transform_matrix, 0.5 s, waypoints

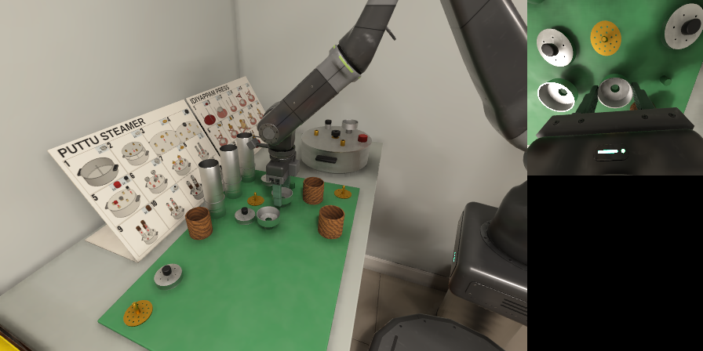R 589 92 44, 0 0 -100, 23 -97 0, 59. Base. Camera 254 604 468, 53 -68 -50, -80 -59 -4
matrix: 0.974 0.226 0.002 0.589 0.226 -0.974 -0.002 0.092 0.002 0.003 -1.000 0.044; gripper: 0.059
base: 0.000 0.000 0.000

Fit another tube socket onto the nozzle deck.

matrix: 0.974 0.226 0.003 0.592 0.226 -0.974 -0.002 0.080 0.002 0.003 -1.000 0.086; gripper: 0.050
